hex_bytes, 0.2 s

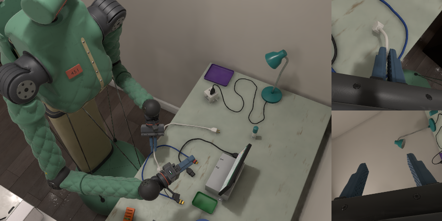R 30 1340 673, 82 -4 57, -9 97 20, 69. L -145 1545 849, 0 77 -64, -100 0 0, 5. Camera 1663, -5 82 57, 100 6 0

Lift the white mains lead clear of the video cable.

8018017FF8008008005F674771C6906F47DF94EFFE
